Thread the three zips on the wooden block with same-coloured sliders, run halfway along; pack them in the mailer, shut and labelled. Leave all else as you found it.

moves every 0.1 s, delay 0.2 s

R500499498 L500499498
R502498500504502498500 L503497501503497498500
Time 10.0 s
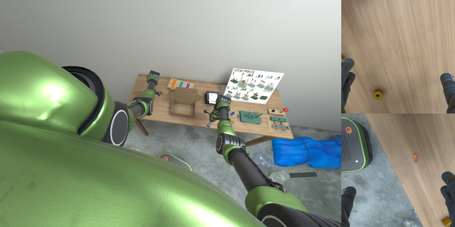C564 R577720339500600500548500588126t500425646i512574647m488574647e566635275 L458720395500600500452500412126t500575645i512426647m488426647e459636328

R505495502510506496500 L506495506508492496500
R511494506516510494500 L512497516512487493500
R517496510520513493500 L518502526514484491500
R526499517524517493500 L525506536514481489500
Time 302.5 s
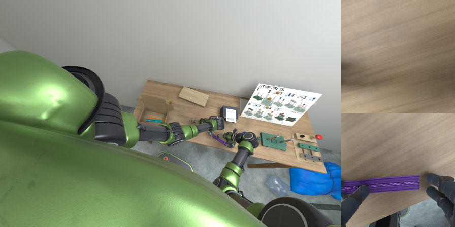C564 R601724299501600499581499441087t500447646i512551647m488551647e557654227 L561730329501600500420501560126t500603627i512397628m488398629e500641291

R508501493
R507501494
hold
R501500498
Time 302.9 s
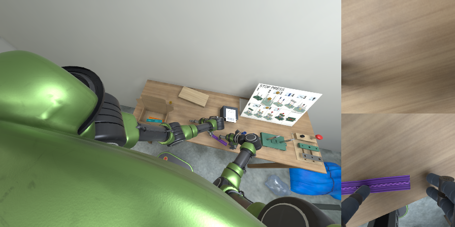C564 R604724297501600499581499441086t500448646i512551647m488551647e557654227 L561730329501600500420501560126t500603627i512397628m488398629e500641291

R498499501
R496497501 L496501500m500501501
R499492500 L497496500m500501500
R503487496 L494491502
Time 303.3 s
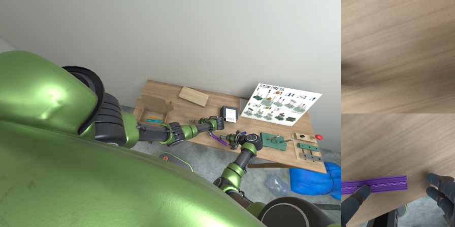C564 R605724297501600499581499441084t500449646i512551647m488551647e557654227 L561730329501600500420501560126t500603627i512398628m488398629e500641291

R511483491t500500501 L487485507m500501500
R514483488t500499500 L482483511m500498498
R511488491t500498500 L485487509i500499499m500496497
Rt500498499
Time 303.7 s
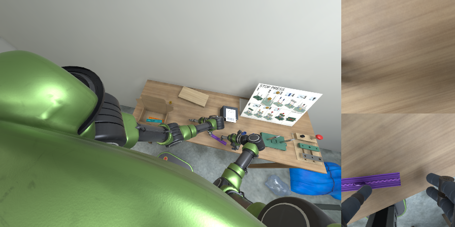C564 R606720295501600499581498441083t500450646i512551647m488551647e557654226 L558727330499600501420499560126t500603627i512399629m488402631e498642290

hold
hold
hold
R497498499503493498500t500502500i500498500m500500499 L492499504t500498501i500502501m500502501
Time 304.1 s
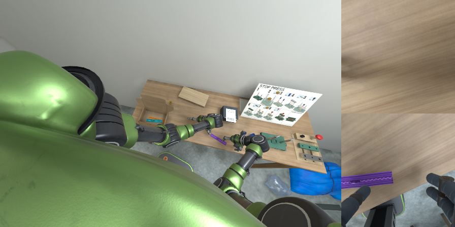C564 R609718293501600499581498441085t500448645i512551647m488551647e558654226 L556725332499600501420498560126t500603627i512399629m488399630e494644290

R496498499506486496500t500510495i500490495m500491497 L484497509t500489508i500511507m500511507
R494498500507479494500t500513492i500488493m500489495 L472493517500499500500t500487509i500513508m500513508
R492498501508475493500t500514488i500487489m500487491 L463488524t500487509i500513508m500513508
R489499502507469491500t500513488i500487488m500486486 L458486527t500490507i500511507m500511507
